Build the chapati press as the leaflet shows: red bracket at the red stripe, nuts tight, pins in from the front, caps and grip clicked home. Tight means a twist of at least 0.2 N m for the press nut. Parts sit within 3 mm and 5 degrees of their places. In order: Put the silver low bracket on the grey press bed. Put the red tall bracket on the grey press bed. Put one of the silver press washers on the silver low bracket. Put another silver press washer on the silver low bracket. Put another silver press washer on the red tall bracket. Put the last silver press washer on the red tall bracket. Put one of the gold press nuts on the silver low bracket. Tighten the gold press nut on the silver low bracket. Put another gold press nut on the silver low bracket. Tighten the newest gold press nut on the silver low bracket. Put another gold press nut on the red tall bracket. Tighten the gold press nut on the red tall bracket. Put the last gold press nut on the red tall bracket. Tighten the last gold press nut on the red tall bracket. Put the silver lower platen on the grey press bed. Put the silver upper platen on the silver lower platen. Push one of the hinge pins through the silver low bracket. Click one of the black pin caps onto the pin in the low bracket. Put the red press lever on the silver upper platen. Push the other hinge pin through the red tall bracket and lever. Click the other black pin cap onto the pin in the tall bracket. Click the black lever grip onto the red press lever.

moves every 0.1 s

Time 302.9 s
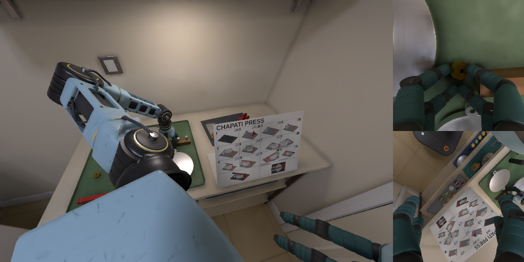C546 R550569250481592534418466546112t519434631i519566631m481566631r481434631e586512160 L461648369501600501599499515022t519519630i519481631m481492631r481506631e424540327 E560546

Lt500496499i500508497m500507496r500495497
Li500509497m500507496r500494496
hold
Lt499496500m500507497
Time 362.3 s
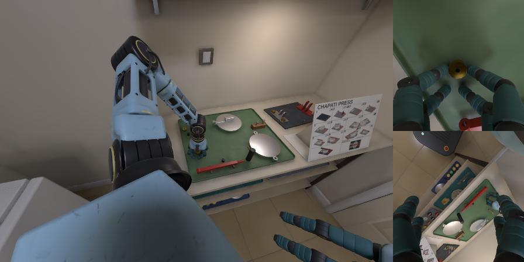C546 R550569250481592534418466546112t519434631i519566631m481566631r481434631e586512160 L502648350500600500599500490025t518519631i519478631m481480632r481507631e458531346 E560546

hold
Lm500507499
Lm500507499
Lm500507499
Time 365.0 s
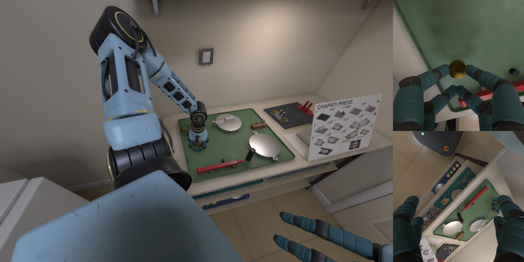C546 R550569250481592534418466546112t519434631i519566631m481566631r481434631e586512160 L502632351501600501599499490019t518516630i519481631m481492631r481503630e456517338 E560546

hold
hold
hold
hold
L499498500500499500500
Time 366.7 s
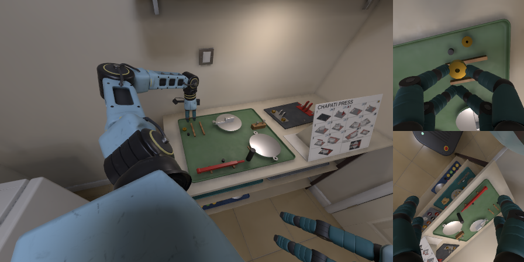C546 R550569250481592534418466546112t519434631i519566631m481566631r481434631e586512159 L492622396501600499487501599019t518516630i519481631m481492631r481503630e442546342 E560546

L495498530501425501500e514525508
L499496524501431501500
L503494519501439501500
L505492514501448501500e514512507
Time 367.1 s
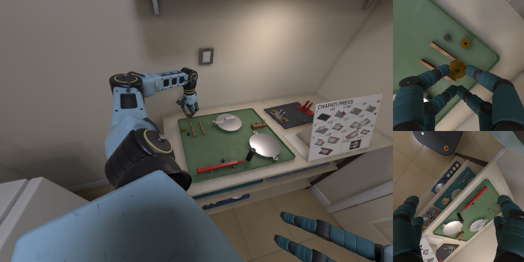C546 R550569250481592534418466546112t519434631i519566631m481566631r481434631e586512159 L491621406500600499419501558019t518516630i519481631m481492631r481503630e446553345 E560546

L506492510501457501500e512509506
L506491507501466500500e510504505
L504493504501477500500e507502504
L502495502500487500500e504500502
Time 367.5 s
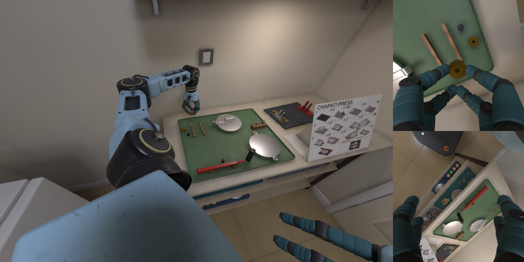C546 R550570250481592534418466546112t519434631i519566631m481566631r481434631e586512159 L493619409500600500402500519019t518516630i519481631m481492631r481503630e450556346 E560546

L501497500e502500501
Le501500501
hold
L499499498501500500500
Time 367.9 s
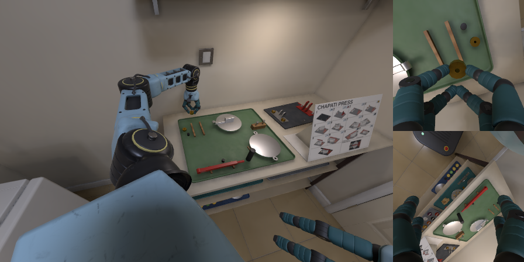C546 R550569250481592534418466546112t519434631i519566631m481566631r481434631e586512159 L493618409500600499401500514019t518516630i519481631m481492631r481503630e450555346 E560546

hold
hold
L500499499 B502500500
B505499500
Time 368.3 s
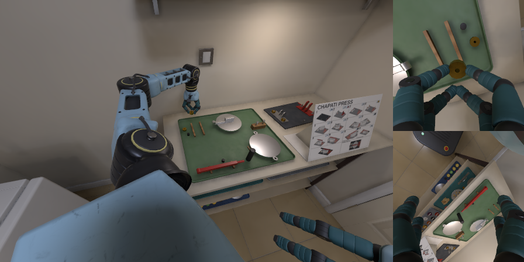C546 R550569250481592534418466546112t519434631i519566631m481566631r481434631e586512159 L493618409500600500401500514019t518516630i519481631m481492631r481503630e450555346 E560546

B510497500
B515496500
B520495500
B524494501
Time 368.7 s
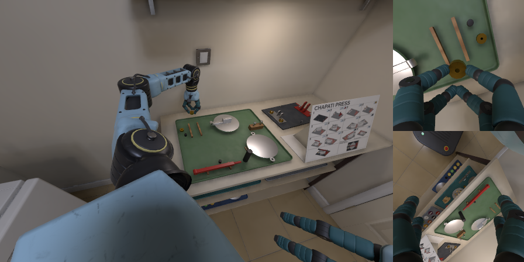C546 R550569250481592534418466546112t519434631i519566631m481566631r481434631e586512159 L493618409500600500401500514019t518516630i519481631m481492631r481503630e451555346 E560546

L500499499 B528493501
B532492501
B535490500
B539489500
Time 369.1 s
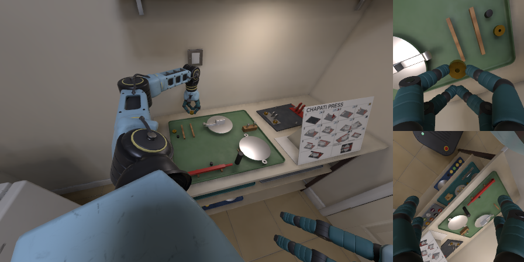C546 R550569250481592534418466546112t519434631i519566631m481566631r481434631e586512159 L493618409500600500401500514019t518516630i519481631m481492631r481503630e451555346 E560546

B543489500
B547488501
B550487501
B553487501
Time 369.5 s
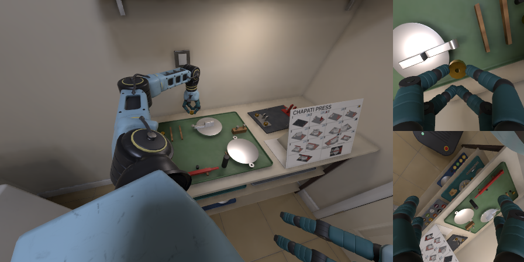C546 R550569250481592534418466546112t519434631i519566631m481566631r481434631e586512159 L493618409500600500401500514019t518516630i519481631m481492631r481503630e450555346 E560546

B555486501
B558485501
B560484501
B562484500
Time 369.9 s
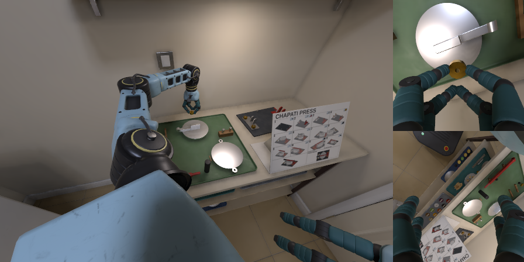C546 R550569250481592534418466546112t519434631i519566631m481566631r481434631e586512159 L493618409500600500401500514019t518516630i519481631m481492631r481503630e450555346 E560546

B564483501
B565483501
B566483501
B567483501
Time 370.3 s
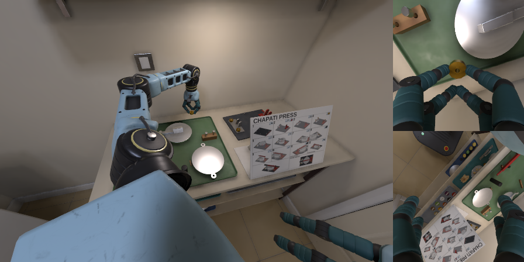C546 R550569250481592534418466546112t519434631i519566631m481566631r481434631e586512159 L493618409500600500401500514019t518516630i519481631m481492631r481503630e450555346 E560546

B568483501
B568482501
B568482501
B568483501
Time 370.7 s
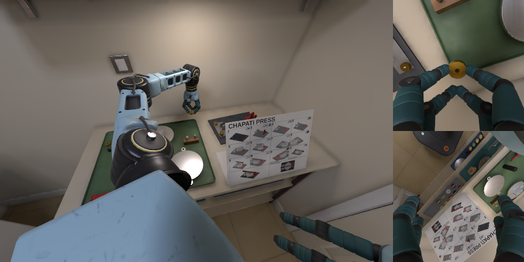C546 R550569250481592534418466546112t519434631i519566631m481566631r481434631e586512159 L493618409500600500401500514019t518516630i519481631m481492631r481503630e450555346 E560546

B567483501
B566483501
B564483501
Lt500487495i500523489 B563484501
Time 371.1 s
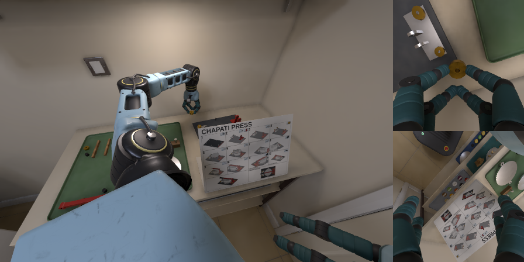C546 R549569250481592534418466546112t519434631i519566631m481566631r481434631e585512159 L493618409500600500401500514019t518516630i519481631m481492631r481503630e450555346 E560546

B561484501
B559485501
B557485500
B555486500
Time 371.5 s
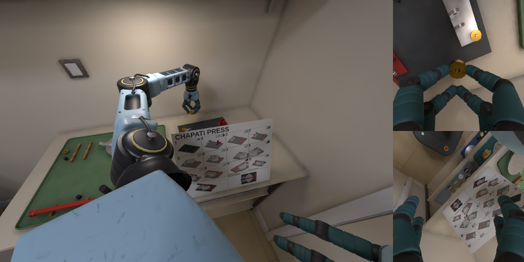C546 R549569250481592534418466546112t519434631i519566631m481566631r481434631e585512159 L493618409500600500401500514019t518516630i519481630m481492631r481503630e450555346 E560546

B551486501
B548488501
B545488501
B542489500
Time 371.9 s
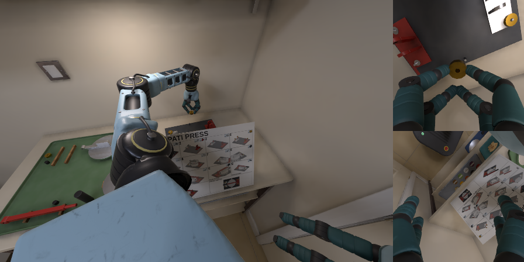C546 R549569250481592534418466546112t519434631i519566631m481566631r481434631e585512159 L493618409500600500401500514019t518516630i519481630m481492631r481503630e449555346 E560546

B538490501
B534492500
B530493500
B526493500
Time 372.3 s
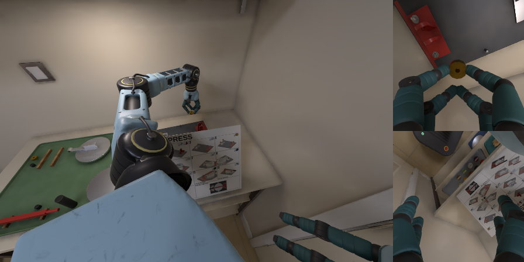C546 R549569250481592534418466546112t519434631i519566631m481566631r481434631e585512159 L493618409500600500401500514019t518516630i519481630m481492631r481503630e449555346 E560546

B521494501
B517495501
B513497500
B509498500
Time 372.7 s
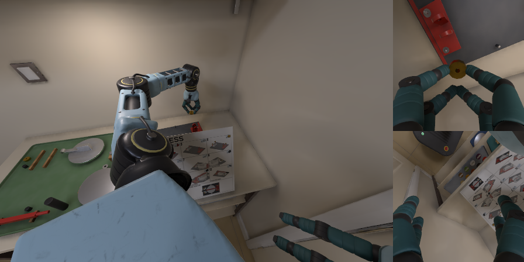C546 R549569250481592534418466546112t519434631i519566631m481566631r481434631e585512159 L493618409500600500401500514019t518516630i519481630m481492631r481503630e449555346 E560546

hold
hold
hold
hold
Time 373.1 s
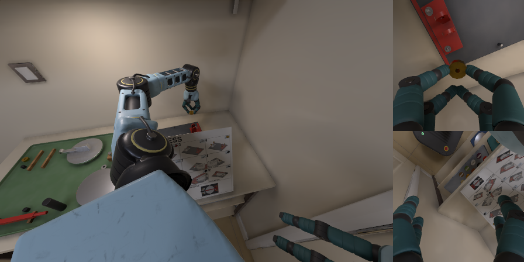C546 R549569250481592534418466546112t519434631i519566631m481566631r481434631e586512159 L493618409500600500401500514019t518516630i519481630m481492631r481503630e450555346 E560546

hold
hold
L508517496
L514533493
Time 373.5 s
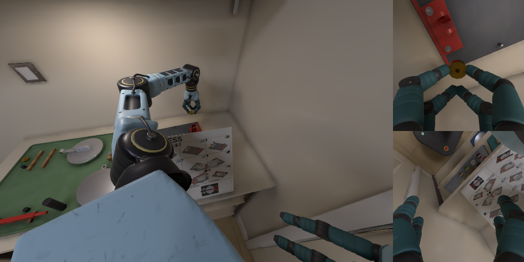C546 R550569250481592534418466546112t519434631i519566631m481566631r481434631e586512159 L493619409500600500401500514019t518516630i519481630m481492631r481503630e450555346 E560546

L519546491
L518546492
L513540494
L506530495
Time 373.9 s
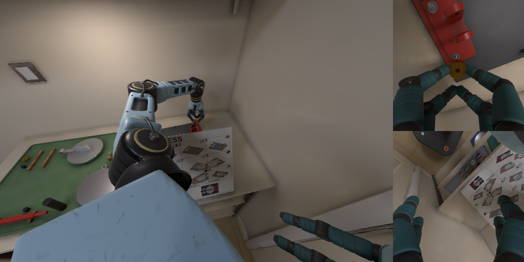C546 R550569250481592534418466546112t519434631i519566631m481566631r481434631e586512159 L499635407500600500401500514019t518516630i519481630m481492631r481503630e455560347 E560546

L502518497
hold
L499501498500501500500
hold
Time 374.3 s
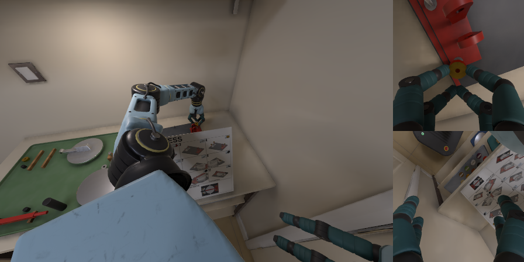C546 R549569250481592534418466546112t519434631i519566631m481566631r481434631e586512159 L500639407500600500401500514019t518516630i519481630m481492631r481503630e456562348 E560546

L500499499
L500499499
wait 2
L499499499
L499500499
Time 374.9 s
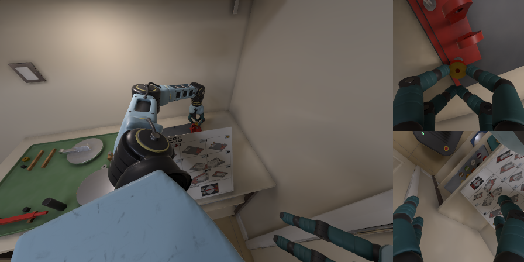C546 R550569250481592534418466546112t519434631i519566631m481566631r481434631e586512159 L500639407500600500401500515019t518516630i519481630m481492631r481503630e456562348 E560546

L499501499
L499503499
L499504499
L499505499
